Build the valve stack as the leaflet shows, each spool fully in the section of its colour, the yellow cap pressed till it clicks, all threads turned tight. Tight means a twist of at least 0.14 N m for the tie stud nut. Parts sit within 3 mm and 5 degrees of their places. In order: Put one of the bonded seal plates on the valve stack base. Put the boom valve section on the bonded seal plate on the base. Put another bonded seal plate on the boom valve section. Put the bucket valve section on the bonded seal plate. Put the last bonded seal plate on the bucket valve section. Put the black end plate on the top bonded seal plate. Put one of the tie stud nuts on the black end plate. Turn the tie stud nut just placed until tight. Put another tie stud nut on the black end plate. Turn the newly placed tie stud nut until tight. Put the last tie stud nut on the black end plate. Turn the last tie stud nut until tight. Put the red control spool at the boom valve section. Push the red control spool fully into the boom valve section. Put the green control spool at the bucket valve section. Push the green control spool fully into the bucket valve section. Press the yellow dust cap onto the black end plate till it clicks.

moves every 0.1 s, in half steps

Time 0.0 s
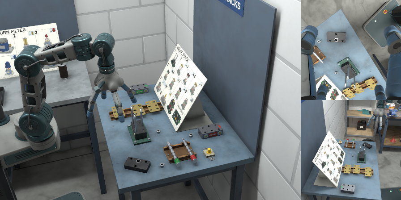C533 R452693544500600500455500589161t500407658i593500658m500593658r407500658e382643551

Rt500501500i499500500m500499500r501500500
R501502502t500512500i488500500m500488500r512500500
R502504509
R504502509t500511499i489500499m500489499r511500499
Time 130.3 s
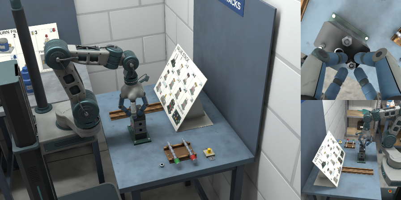C533 R470730585500600500515500401026t500478657i522500657m500523657r478500657e403644566

R500500500500392500500
R500500500500392500500
R500500500500392500500
R500500500500390500500
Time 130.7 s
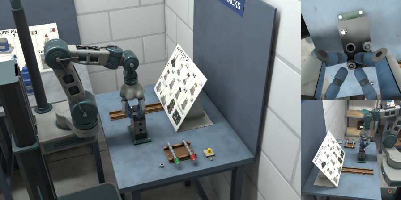C533 R470730585500600500575500434027t500477657i522500657m500523657r478500657e403644565

R500500500500390500500
R500500500500392500500
R500500500500392500500
R500500500500392500500
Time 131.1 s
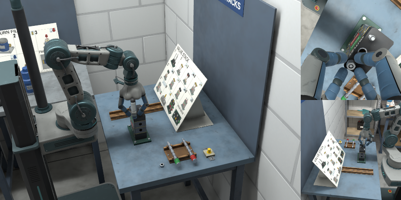C533 R470730585500600500600500507027t500477657i522500657m500523657r478500657e404644565

R500500500500392500500
R500498500498392499500
R502498501498392499500
R500500500500392500500
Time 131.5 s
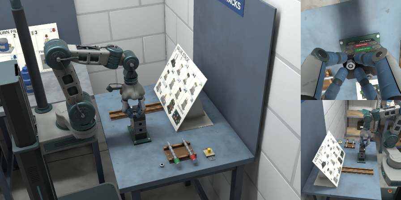C533 R470730585500600500558500582027t500477657i522500657m500523657r478500657e404643564

R500502500500392500500
R500500500500392500500
R500500500500392500500
R500500500500392500500
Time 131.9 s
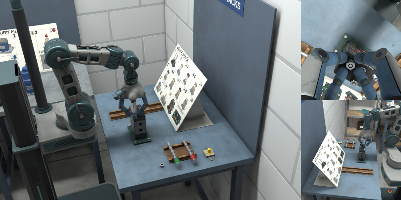C533 R470730585500600500483500599027t500477657i522500657m500523657r478500657e404643564

R500500500500392500500t500504500i496500500m500496500r504500500
R500500500500392500500
R500500500501398498500t500504500i496500500
R500498500501434498500t500505500i495500500m500496500r504500500
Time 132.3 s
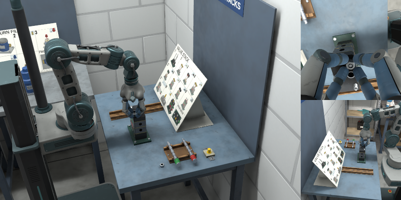C533 R470730585500600500419500559020t500481657i519500657m500520657r481500657e404643564

Rm500496500r504500500
Rt500501500i495500500r502500500
Rt500499500i500500499m500496501r499500500
R499500502500508500500t500505498i493500497m500495498r506500497
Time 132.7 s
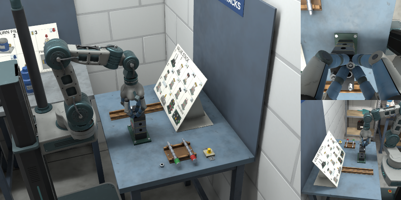C533 R470730585500600500413500549016t500482658i517500658m500517658r481500658e404643564

R499502502500544500500t500511495i486500492m500488493r515500493
R500502500500584500500t500513494i483500491m500486491r517500491
R500500500500604500500t500512494i482500490m500486491r517500491e503498497
R500500500500610500500t500513493i481500490m500484491r519500490
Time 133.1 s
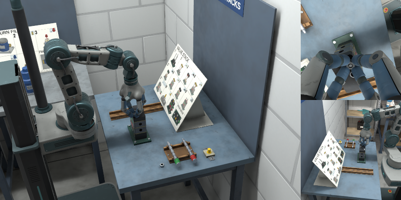C533 R470730585500600500447500585012t500484657i516500657m500515656r484500657e404643564

R500500500500610500500t500514493i479500488m500482490r520500489
R500500500499610502500t500515492i478500487m500480488r522500487
R500500500502610501500
R500500500502608501500
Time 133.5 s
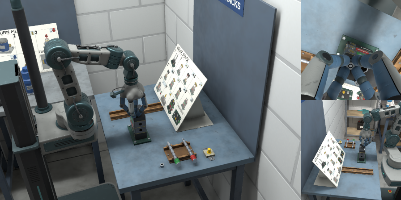C533 R470730585500600500515500599012t500484657i516500657m500515656r484500657e404643564

R500498500500608500500
R500500500500610500500
R498500499500610500500
R498498499502608501500e502498499
